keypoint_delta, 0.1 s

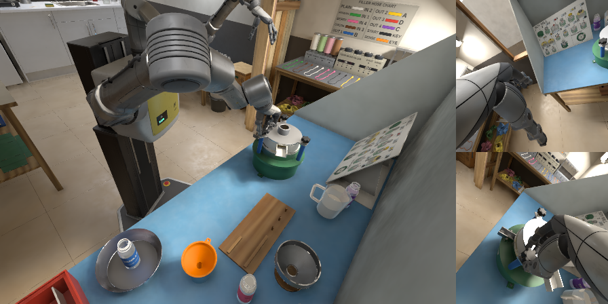R 174 480 708, -1 100 -1, 72 2 69, 23, tips 15 31 134, 26 69 135, 6 69 135, -11 47 60. L 191 268 1235, 0 100 0, -95 0 30, 104, tips 9 10 133, 25 -112 135, 7 -113 135, -11 -113 131. Base. Camera 1464, 4 65 76, 100 -7 0

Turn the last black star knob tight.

R499501500506500519496499481t502530489i498484495m500488495r500500500 L500500499500499500500499500 B500500500
